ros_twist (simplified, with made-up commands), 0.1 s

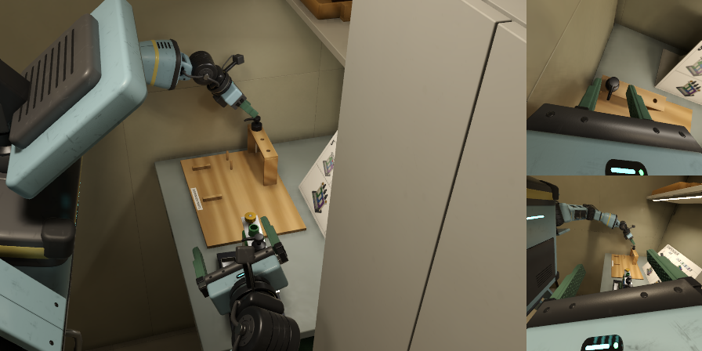R 370 -91 410, -8 99 -7, 94 10 34, 110. L 522 686 186, 64 16 -75, 24 -97 0, 45. Base. Camera 282 -795 1081, 15 78 -60, 98 -17 2

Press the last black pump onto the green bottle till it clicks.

right_twist: {linear: {x: 0.000, y: 0.000, z: 0.000}, angular: {x: 0.00, y: 0.00, z: 0.00}}
right_gripper: {position: 0.110}
left_twist: {linear: {x: 0.034, y: 0.008, z: -0.069}, angular: {x: 0.00, y: 0.00, z: 0.00}}
left_gripper: {position: 0.039}
cmd_vel: {linear: {x: 0.000, y: 0.000}, angular: {z: 0.00}}
